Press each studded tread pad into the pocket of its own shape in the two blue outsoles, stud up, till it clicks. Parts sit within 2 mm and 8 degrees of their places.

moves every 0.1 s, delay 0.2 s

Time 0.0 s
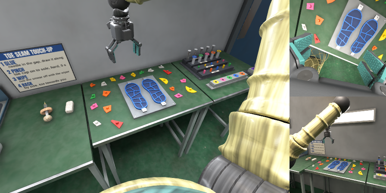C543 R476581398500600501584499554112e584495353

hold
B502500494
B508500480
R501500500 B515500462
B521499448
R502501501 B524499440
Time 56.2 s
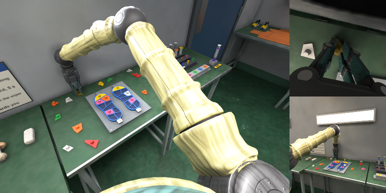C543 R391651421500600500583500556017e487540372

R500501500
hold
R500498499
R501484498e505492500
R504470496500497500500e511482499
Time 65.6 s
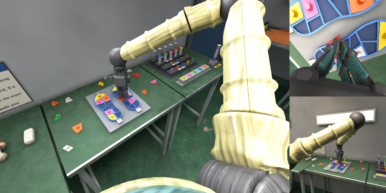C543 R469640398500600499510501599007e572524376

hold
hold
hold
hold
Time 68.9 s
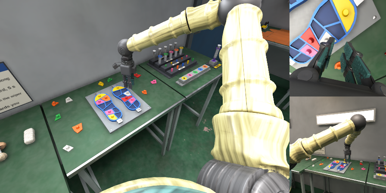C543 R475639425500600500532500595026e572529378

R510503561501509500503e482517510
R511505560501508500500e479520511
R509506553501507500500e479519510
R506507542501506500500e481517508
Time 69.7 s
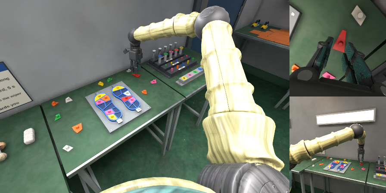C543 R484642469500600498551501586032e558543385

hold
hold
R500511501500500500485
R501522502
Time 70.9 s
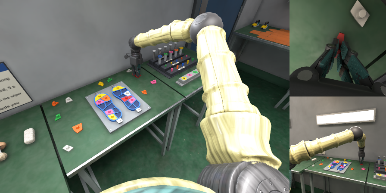C543 R484652471500600500552500586008e556547387

R499486497e505495498
R497470493500499500500e508485495
R492464479500493500500e512479493
R485471463500485500500
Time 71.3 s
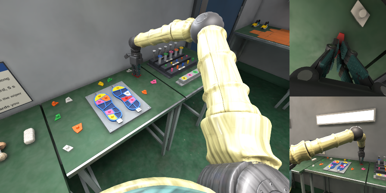C543 R484651470500600500551500586007e557546386

R479483449500478500500
R475491440500475500500e512482492
R474496436499473499500e509486493
R474497434499472499500e505489495
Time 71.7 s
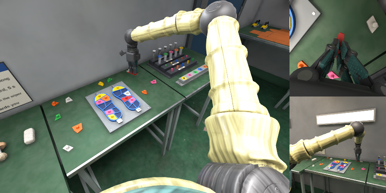C543 R478639457500600501533500594007e563537383

R473498434499472500500e502490496
R472499434499473500500e498491497
R473501435499473500500e493492498
R473503435499472500500e489493499
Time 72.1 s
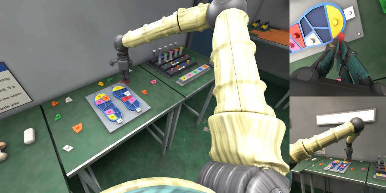C543 R467638429500600501494499600007e565531380

R473504435499472500500e485495500
R474505437499473500500e482496501
R478506448499478500500e482496501
R484505463499485500500e485498501
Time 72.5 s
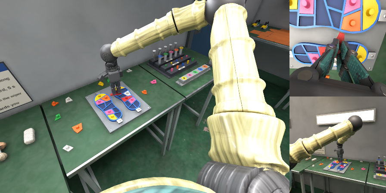C543 R456638402500600501455499589007e561528380

R492504480499492501500
R497501494
hold
hold
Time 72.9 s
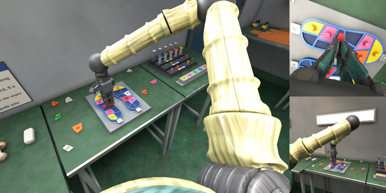C543 R449640385500600500435500576007e555526380

hold
R500500499
hold
R500501499
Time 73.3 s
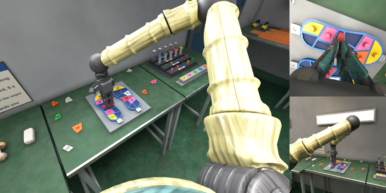C543 R449640385500600500435500576007e555527380

hold
hold
hold
R499508500
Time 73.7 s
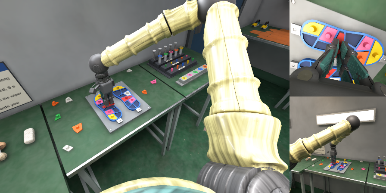C543 R449641385500600500435500576007e555527380

R499516500
R499516500500498499500
R499510500
R500507500500501500500
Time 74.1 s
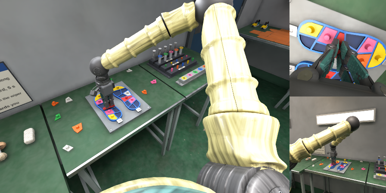C543 R449645385500600500434500576007e553528381

R500507500500504501500e500505502
R500513500500502500500e498508504
R500520500500499500500e496511505
R500521500
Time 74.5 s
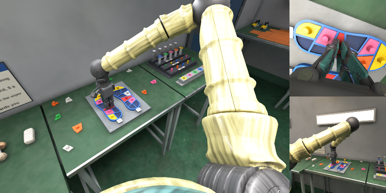C543 R448647385500600500435500576007e552529382

R500519500
R500510500
R500501500
R500499499
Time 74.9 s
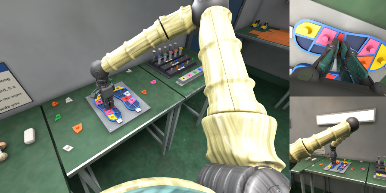C543 R448648386500600501435500576007e551530382

R500498499
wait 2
R499498499500500500510
R499498499500500500509
R500499499
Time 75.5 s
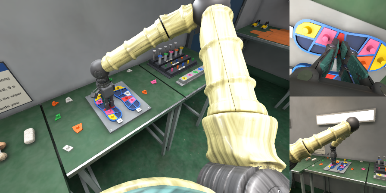C543 R449647385500600500435500576007e552529381

hold
R500494500
R500483500e507496498
R494479494500500500504
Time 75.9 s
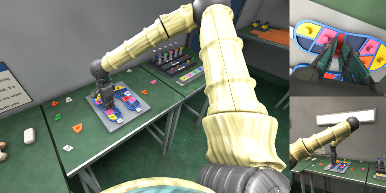C543 R448647385500600500435500576016e552529381

R484485484
R472491475500500500506
R463495468e463492497
R460496464500501500504e457494497
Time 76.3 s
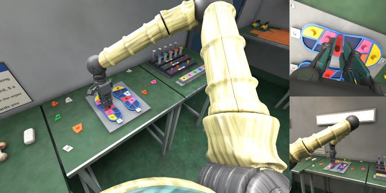C543 R445641382500600500435500576020e550526380

R460499463e455495496
R460501464500501500504e454496494
R459504463e453499493
R464506468499501500500e458500493
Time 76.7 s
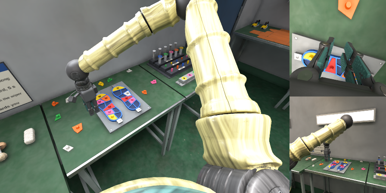C543 R429639368500600500436500576027e533523378

R473507475e467502495
R484505485500501501500e480503497
R493502493
R499500498500500501503
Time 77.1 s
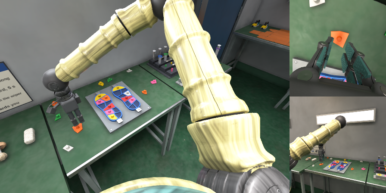C543 R415641354501600500437501577031e515522375

R500500500
hold
hold
hold
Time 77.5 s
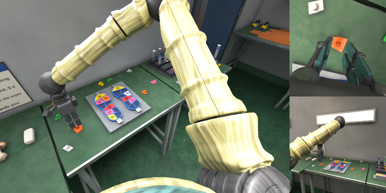C543 R413642352500600500437500577034e513522375

hold
hold
R500500500
R500500501
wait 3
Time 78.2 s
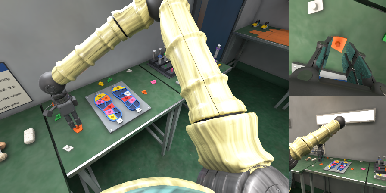C543 R413642353500600500437500577034e513523375

R500511500500500500483
R500522500
R500525501
R500519501e494511503
R500511500e497509503
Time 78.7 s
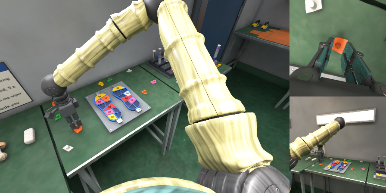C543 R413646353500600500437500577018e511525376

R500506499500500500483
R500502500
hold
hold
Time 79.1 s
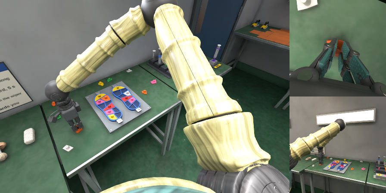C543 R412652353500600500437500577009e510528377

R501499500
R502485501
R504469505
R512467517500501500500e526487500
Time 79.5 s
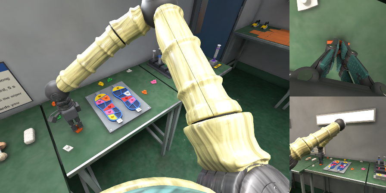C543 R413652353500600500437500577007e510528377

R521475530500502500500e536494505
R530485544500503500500e543500508
R536492552500504499500e546503508
R538496555500504499500e546507507
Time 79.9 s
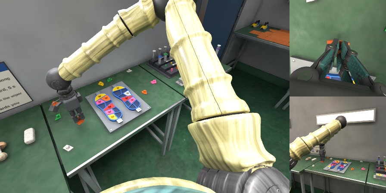C543 R418640360499600500438500578007e521523377

R538498555500504500500e543508506
R538500555500504500500e541509505
R538501555501504500500e538511504
R539504555501504499500e534512503
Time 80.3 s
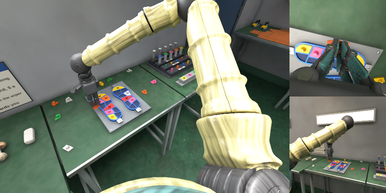C543 R434638383500600499442500582007e540525380

R537505553501503499500e530512502
R530506543500503500500
R521505531
R510502516501501500500
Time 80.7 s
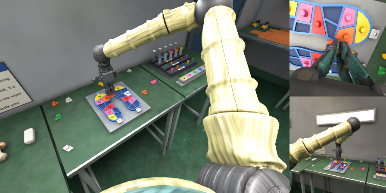C543 R450639407500600500447500585007e556531382

hold
R499500499
hold
hold
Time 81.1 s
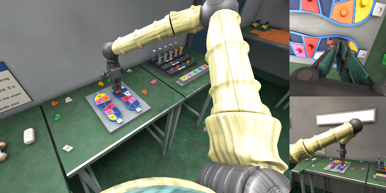C543 R456641415499600500449500586007e560533382

hold
hold
R499499499
R499499499
hold
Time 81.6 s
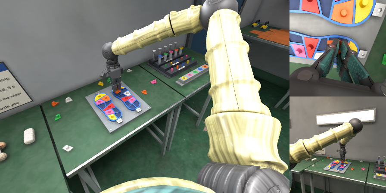C543 R456641415500600500449500586007e560532382

hold
R500509500
R499517500
R499516501500499500500e497509504
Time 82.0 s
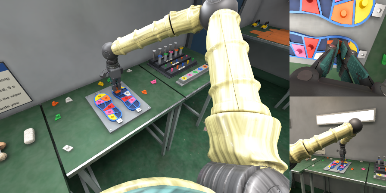C543 R456641415500600500449500586007e559532382

R499510501500498500500e499507503
R501507499500501500500e498505502
R500507499500504500500e498503501
R499513500500502500500e497506502
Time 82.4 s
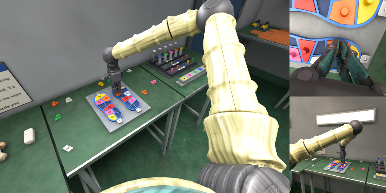C543 R455647415500600500448500585007e558536383

R500521500501499500500e495509504
R500522500
R500520500
R500510500
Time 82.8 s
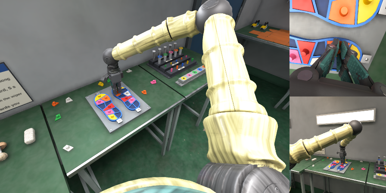C543 R455648416500600501450499586007e557537385

R500501500
R500498500
hold
hold
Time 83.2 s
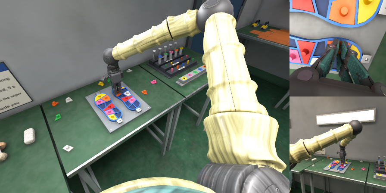C543 R456648415500600501450499586007e558535383

R499498500499499500510
R499498500499499500509
hold
hold
R500494499
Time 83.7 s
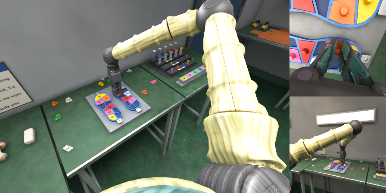C543 R456647415500600500449500586016e558535383

R500483499
R493479505500499500505e498495498
R480484516500498500500e483501502
R466492528500496500509e465507506
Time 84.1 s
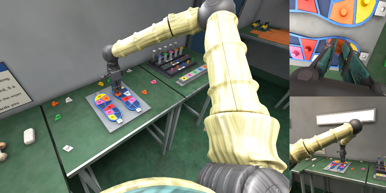C543 R455643415500600500449500586016e558534382

R455497537500494500500e453512507
R451500540500494500505e446518507
R450502541501494500500e443523506
R456505537501494500503e448523503
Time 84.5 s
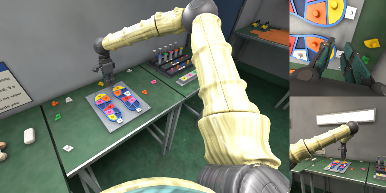C543 R440639428500600499443501582029e546536384

R466508529501495501500e458520501
R478507518e474515500
R491503507
hold
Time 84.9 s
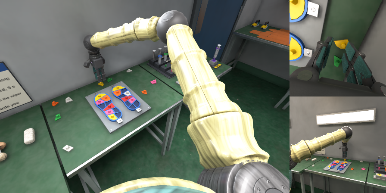C543 R424641443500600499437501578034e524546386

hold
hold
R499511503500500500483
R498522505
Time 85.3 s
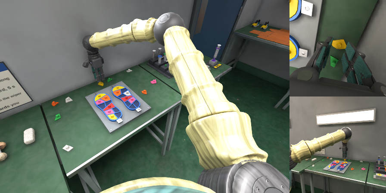C543 R422642444500600500437500578034e521547386

R498526503
R499520501
R500511499
R500504499501500500483
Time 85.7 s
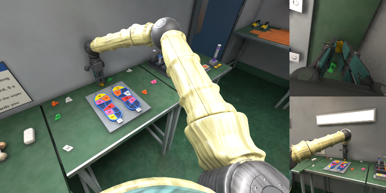C543 R422650445500600499437501578017e519551386

hold
hold
hold
R500499500
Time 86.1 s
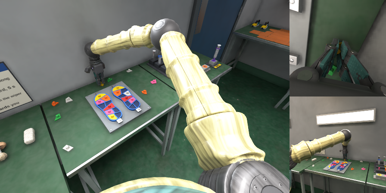C543 R422652445500600500437500578008e518553387

R501485499e505494500
R505469496e512484499
R516466487500502500500e525476498
R528474476500505500500e537473498
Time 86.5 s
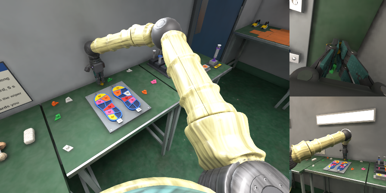C543 R423648444500600500437500578007e519552386

R539485468499508500500e547473497
R545491463499509499500e553475495
R549496460499509499500e554479494
R549497460499510499500e553482492
